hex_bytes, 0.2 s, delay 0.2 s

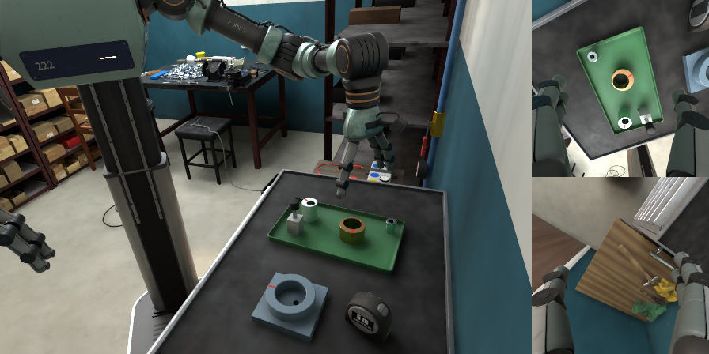R -375 279 295, 0 100 0, 97 0 23, 126, tips 0 -75 146, 12 74 147, -12 74 147. L 171 370 592, 7 99 -10, -76 -1 -65, 126, tips 0 75 145, 12 -74 147, -12 -74 147. Base. Camera 538, -4 51 86, 100 8 0

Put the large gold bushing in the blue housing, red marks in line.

8008008008008008000008008008008008008008008008007BB85F8CA7F87807F3000800800800800800800800800800800800800
